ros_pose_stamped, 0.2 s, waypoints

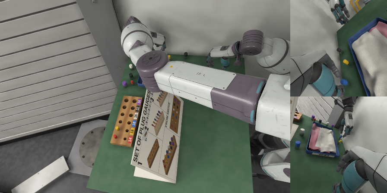R 442 -101 88, 0 -1 -100, 100 9 0, 36, tips 21 29 154, 30 86 154, 6 86 154. L 800 -9 66, 18 -15 -97, 64 77 0, 14, tips 21 -33 153, 23 -82 155, 9 -54 93. Base. Camera 122 564 945, 47 -27 -84, -68 -72 -14
right_pose: {position: {x: 0.4424, y: -0.1012, z: 0.0878}, orientation: {x: 0.676, y: 0.737, z: -0.005, w: 0.003}}
right_gripper: {position: 0.0364}
right_thumb: {thumb_x: 0.0215, thumb_y: 0.0294, thumb_z: 0.1536}
right_index: {index_x: 0.0297, index_y: 0.0863, index_z: 0.1545}
right_middle: {middle_x: 0.0056, middle_y: 0.0862, middle_z: 0.1545}
left_pose: {position: {x: 0.8003, y: -0.0085, z: 0.0661}, orientation: {x: 0.339, y: 0.933, z: -0.040, w: 0.112}}
left_gripper: {position: 0.0142}
left_thumb: {thumb_x: 0.0211, thumb_y: -0.0335, thumb_z: 0.1530}
left_index: {index_x: 0.0232, index_y: -0.0823, index_z: 0.1550}
left_middle: {middle_x: 0.0089, middle_y: -0.0539, middle_z: 0.0925}
base: {forward: 0.0000, left: 0.0000, turn_left: 0.000}

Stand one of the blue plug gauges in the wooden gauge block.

right_pose: {position: {x: 0.4424, y: -0.1012, z: 0.0876}, orientation: {x: 0.676, y: 0.737, z: -0.005, w: 0.003}}
right_thumb: {thumb_x: 0.0217, thumb_y: 0.0293, thumb_z: 0.1531}
right_index: {index_x: 0.0296, index_y: 0.0864, index_z: 0.1545}
right_middle: {middle_x: 0.0059, middle_y: 0.0859, middle_z: 0.1545}
left_pose: {position: {x: 0.7998, y: -0.0090, z: 0.0626}, orientation: {x: 0.339, y: 0.933, z: -0.040, w: 0.112}}
left_gripper: {position: 0.0141}
left_thumb: {thumb_x: 0.0213, thumb_y: -0.0334, thumb_z: 0.1530}
left_index: {index_x: 0.0232, index_y: -0.0824, index_z: 0.1550}
left_middle: {middle_x: 0.0088, middle_y: -0.0536, middle_z: 0.0926}
base: {forward: 0.0000, left: 0.0001, turn_left: 0.000}
